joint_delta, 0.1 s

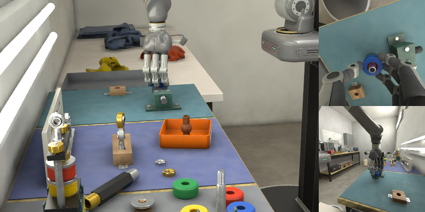R joints -1 35 16 100 -26 54 -61, 603 128 931, 0 0 -100, 36 93 0, 51, tips 0 -36 175, 30 23 177, 0 38 178, -30 22 177. Torso joints 770. Camera 839 1960 1399, -12 -95 -29, -99 14 -3

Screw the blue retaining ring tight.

R452490441505549492734485t500530490i500488496m500479495r500486495
